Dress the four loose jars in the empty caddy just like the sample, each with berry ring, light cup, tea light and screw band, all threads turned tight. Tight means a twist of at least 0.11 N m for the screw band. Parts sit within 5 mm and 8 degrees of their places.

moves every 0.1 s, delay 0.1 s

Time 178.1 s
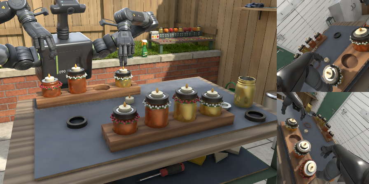C521 R408553491501600499583498445049t515514625i524579626m506578626r490540566l478539559e319536478 L484564523500600498487502599085t515503624i524404626m506403625r490459564l479461558e517529618

L499474501500495500500r500500502
L499484501500495500500e498496494
hold
L500498501
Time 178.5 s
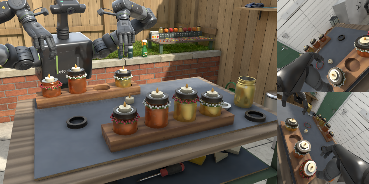C521 R408553491501600499583498445049t515514625i524579626m506578626r490540566l478539559e319536478 L484554523500600498480502598085t515503624i524403626m506403625r490459566l479461559e515525616

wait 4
L499499501
hold
hold
L499499501 B500503497
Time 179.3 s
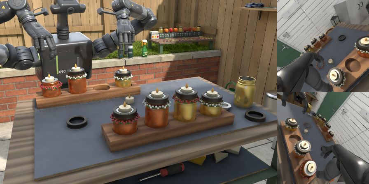C521 R408553491501600499583498445049t515514625i524579626m506578626r490540566l478539559e319536478 L484553523500600498479502598085t515503624i524403626m506403625r490459566l479461559e515525616

B500510489
B501521478
B502533466
B502543455
